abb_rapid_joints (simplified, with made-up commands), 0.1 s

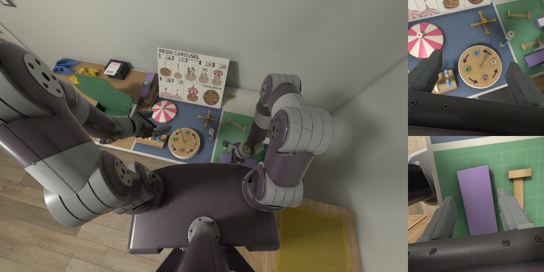R joints 6 34 65 101 139 27 -49, 255 -144 54, 6 29 -95, 98 -17 1, 61. L joints 28 -8 34 142 101 39 15, 330 174 323, 54 -42 -73, -64 -76 -3, 94. Torso joints 855. Base. Camera 2 -1 889, 42 -1 -91, -2 -100 0
T_ROB_R: MoveAbsJ [6.4,33.7,64.7,101.4,139.4,27.4,-49.0], v10, fine, tool0;
T_ROB_R: g_MoveTo 61.3;
T_ROB_L: MoveAbsJ [27.7,-8.2,34.0,142.0,100.8,39.2,14.9], v10, fine, tool0;
T_ROB_L: g_MoveTo 94.0;
Set_torso [855.4];
Set_base [0.0,0.0,0.0];

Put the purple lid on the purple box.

T_ROB_R: MoveAbsJ [6.5,35.4,65.3,99.4,139.8,27.7,-49.5], v80, fine, tool0;
T_ROB_L: MoveAbsJ [27.7,-8.2,33.9,142.0,100.8,39.2,15.0], v10, fine, tool0;
Set_base [0.0,-0.1,0.0];
